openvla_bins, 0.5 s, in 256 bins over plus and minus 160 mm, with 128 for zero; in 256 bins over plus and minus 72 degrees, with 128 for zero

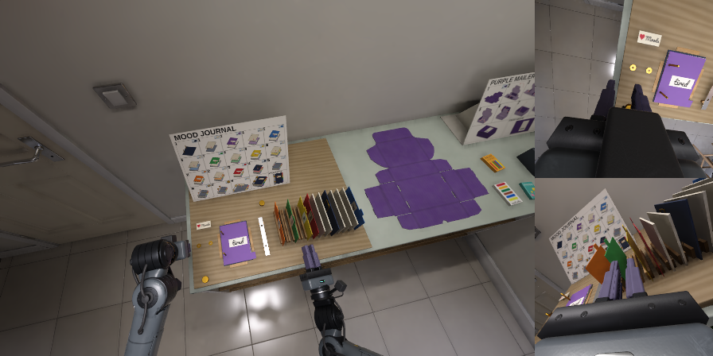R 142 248 767, -21 -86 47, 90 1 43, 13. L -279 233 717, -5 23 97, 98 -19 10, 30. Base. Head 0 62. Camera 1689, 0 -47 -88

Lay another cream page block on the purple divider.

173 111 129 136 156 112 35 128 128 128 128 128 128 82 128 128 128 128 128
